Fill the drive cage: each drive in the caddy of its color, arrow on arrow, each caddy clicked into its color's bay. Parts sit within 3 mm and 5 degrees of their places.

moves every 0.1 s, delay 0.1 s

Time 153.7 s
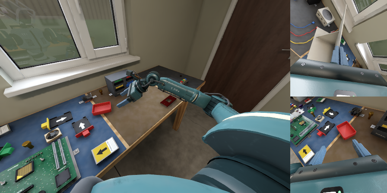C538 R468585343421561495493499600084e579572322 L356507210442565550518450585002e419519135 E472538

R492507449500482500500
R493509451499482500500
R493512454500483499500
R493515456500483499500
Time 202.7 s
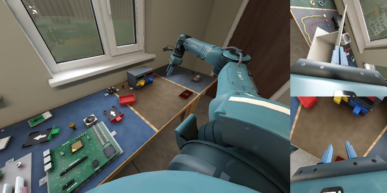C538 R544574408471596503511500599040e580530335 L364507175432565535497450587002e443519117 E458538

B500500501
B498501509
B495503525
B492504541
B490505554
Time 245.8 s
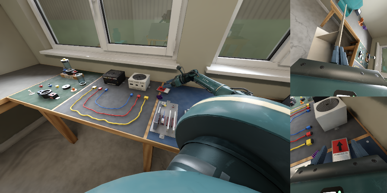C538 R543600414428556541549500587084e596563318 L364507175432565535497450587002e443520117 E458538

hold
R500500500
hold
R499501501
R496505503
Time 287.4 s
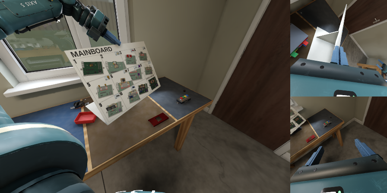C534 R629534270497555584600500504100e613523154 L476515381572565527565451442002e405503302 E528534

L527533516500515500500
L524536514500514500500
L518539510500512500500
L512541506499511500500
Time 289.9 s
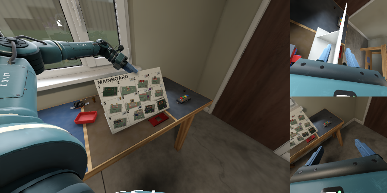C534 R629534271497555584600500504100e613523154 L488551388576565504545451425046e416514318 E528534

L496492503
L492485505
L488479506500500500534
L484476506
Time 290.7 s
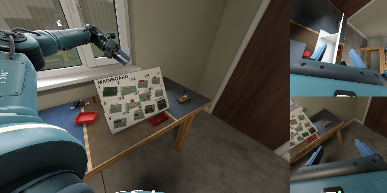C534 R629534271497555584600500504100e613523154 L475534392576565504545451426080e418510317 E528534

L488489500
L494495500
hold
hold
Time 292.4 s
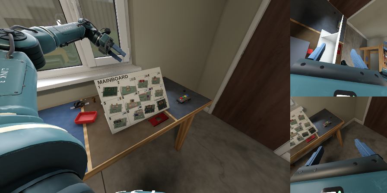C534 R629534271497555584600500504100e613523154 L472531392576565504545451426080e419510317 E528534

done
